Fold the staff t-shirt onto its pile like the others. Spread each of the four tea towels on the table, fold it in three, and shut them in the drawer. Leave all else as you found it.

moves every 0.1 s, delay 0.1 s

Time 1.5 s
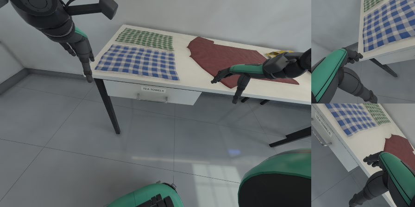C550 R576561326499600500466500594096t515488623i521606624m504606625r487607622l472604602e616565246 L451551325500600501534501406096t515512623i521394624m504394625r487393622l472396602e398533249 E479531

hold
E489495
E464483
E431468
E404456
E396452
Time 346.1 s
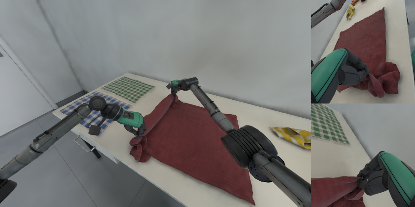C539 R528602403493596529477470593000t514535623i521547625m503547625r488547622l472549609e563570287 L479600316510600501401510494000t513450622i522450625m503447627r488453622l473451609e395577259 E500532

L500500500
B504506500
B511518500
B519533499
B525544499
B527548500
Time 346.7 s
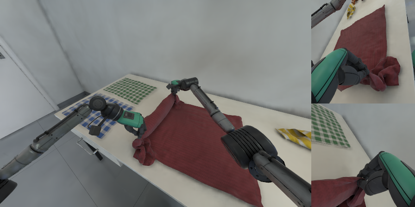C539 R528602404493595529477470593000t514535623i521547625m503547625r488547622l472549609e562570288 L479600317509600501401509494000t513450622i522450625m503447627r488453622l473451609e395577259 E500532

B526546500
B522537500
B514524499
hold
hold
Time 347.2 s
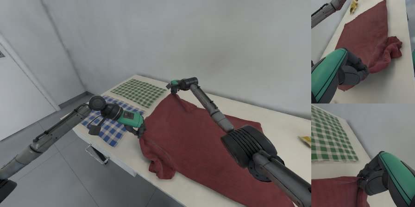C539 R528602403494596528477471593000t514535623i521547625m503547625r488547622l472549609e565570286 L479601316510599500401510494000t513449622i522450625m503447627r488453622l473451609e397577258 E500532

hold
hold
hold
hold
hold
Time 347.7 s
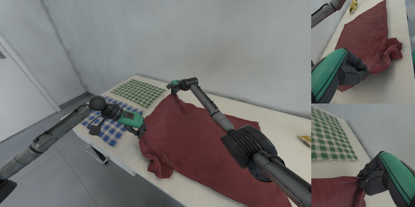C539 R528602403493596529477471593000t514535623i521547625m503547625r488547622l472549609e563570287 L479601316510599501401510494000t513449622i522450625m503447627r488453622l473451609e396577259 E500532

hold
hold
hold
hold
R500503500 L499503500
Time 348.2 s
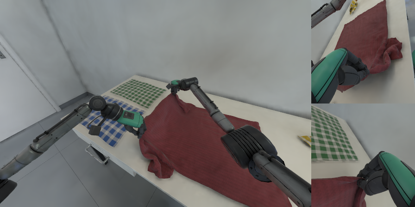C539 R528602403493596529477470593000t514535623i521547625m503547625r488547622l472549609e563570287 L479600317510600501401510494000t513449622i522450625m503447627r488453622l473451609e395577259 E500532

R500507500 L499507500500501501500
R499514501499500500500 L499514501500502501500
R499519501498500500500 L499520502500503501500
R499523502498500499500 L498524502500504502500
R499524502498500499500 L498525501500504502500
